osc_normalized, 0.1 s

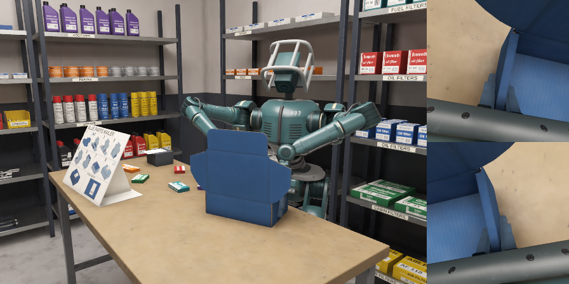R 534 -117 829, 38 -1 -93, -2 -100 1, 9. L 541 127 828, 39 0 -92, -2 -100 -1, 10. Base. Camera 1593 476 1303, -85 -48 -20, -49 87 -1

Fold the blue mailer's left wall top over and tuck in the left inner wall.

[0.000, 0.000, 0.000, 0.000, 0.000, 0.000, 1.00, 0.000, 0.000, 0.000, 0.000, 0.000, 0.000, 0.85, 0.000, 0.000, 0.000]
